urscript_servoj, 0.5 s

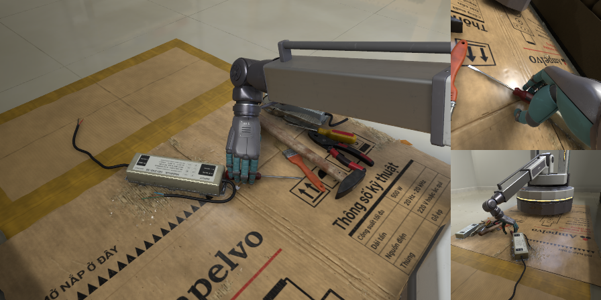R joints 9 69 313 24 -97 -140, 699 -40 25, 0 0 -100, -62 79 0, 47, tips 15 17 122, 21 78 123, 4 78 122, -13 79 120, -27 78 107. Torso joints 10. Camera 325 434 655, 51 -53 -68, -72 -69 0
servoj([0.1609, 1.2028, 0.313, 0.4235, -1.6999, -2.4481])
rq_move(127)
set_thumb([0.015, 0.017, 0.122])
set_index([0.021, 0.078, 0.123])
set_middle([0.004, 0.078, 0.122])
set_ring([-0.013, 0.079, 0.120])
set_little([-0.027, 0.078, 0.107])
set_torso([0.010])

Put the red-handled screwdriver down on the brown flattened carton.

servoj([0.1617, 1.2006, 0.315, 0.4226, -1.6967, -2.4503])
rq_move(126)
set_thumb([0.015, 0.016, 0.122])
set_index([0.021, 0.079, 0.123])
set_little([-0.028, 0.079, 0.107])
